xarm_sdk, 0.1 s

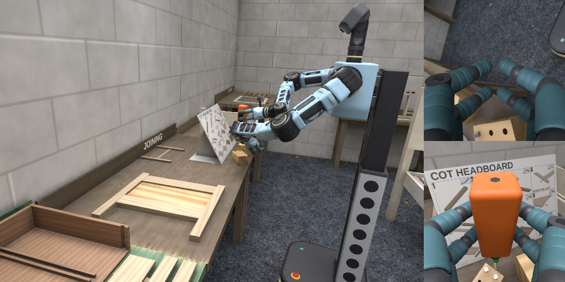R 551 -22 1052, 95 -19 -25, -20 -98 0, 34, tips 19 -24 130, 19 26 131, -19 26 131, -19 -24 131. L 436 6 890, -35 -74 -58, -36 68 -64, 7, tips 19 13 129, 19 -10 128, -19 -9 128, -19 11 128. Base. Camera 87 1416 1376, 39 -87 -31, -91 -42 4
right.set_servo_cartesian([550.6, -22.4, 1051.7, -179.3, -75.6, -12.0])
right.set_gripper_position(260)
right.move_thumb(18.9, -24.3, 129.9)
right.move_index(18.6, 26.1, 131.3)
right.move_middle(-18.6, 26.4, 131.2)
right.move_ring(-18.6, -24.2, 130.6)
left.set_servo_cartesian([435.9, 5.9, 890.1, -132.2, -30.0, 179.3])
left.set_gripper_position(50)
left.move_thumb(18.7, 12.6, 129.5)
left.move_index(18.6, -10.1, 128.0)
left.move_middle(-18.6, -9.4, 128.4)
left.move_ring(-18.6, 11.0, 128.2)
base.move(0.0, 0.0, 0.0)

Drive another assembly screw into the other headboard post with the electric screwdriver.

right.set_servo_cartesian([548.2, -21.6, 1033.9, -180.3, -75.6, -10.8])
right.set_gripper_position(147)
right.move_thumb(18.7, 14.7, 106.3)
right.move_index(18.6, -29.5, 85.6)
right.move_middle(-18.6, -29.1, 85.4)
right.move_ring(-18.6, 28.8, 87.1)
left.set_servo_cartesian([456.2, 15.1, 893.9, -124.7, -42.5, 189.4])
left.set_gripper_position(149)
left.move_thumb(18.7, 18.0, 130.9)
left.move_index(18.6, -18.5, 130.3)
left.move_middle(-18.6, -18.1, 130.7)
left.move_ring(-18.6, 18.0, 130.5)
base.move(0.0, 0.2, 0.0)
